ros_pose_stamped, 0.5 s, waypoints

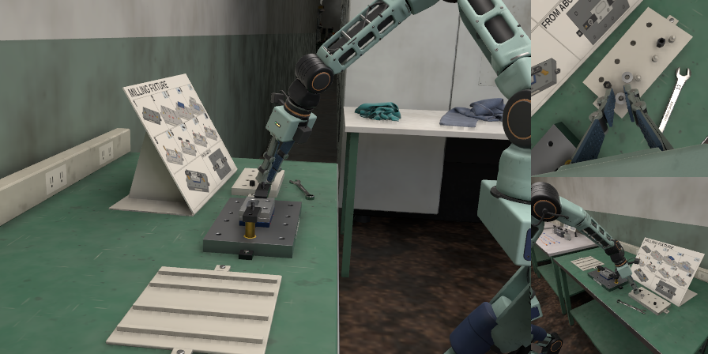R 561 -250 49, 37 -27 -89, -57 -82 1, 19. Base. Camera 413 1092 387, 11 -96 -25, -99 -12 3
pose: {position: {x: 0.5609, y: -0.2497, z: 0.0493}, orientation: {x: 0.927, y: -0.292, z: 0.222, w: 0.073}}
gripper: {position: 0.0195}
base: {forward: 0.0000, left: 0.0000, turn_left: 0.000}

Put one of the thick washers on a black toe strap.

pose: {position: {x: 0.5596, y: -0.2356, z: 0.1124}, orientation: {x: 0.928, y: -0.288, z: 0.223, w: 0.072}}
gripper: {position: 0.0106}
base: {forward: 0.0001, left: -0.0002, turn_left: 0.000}
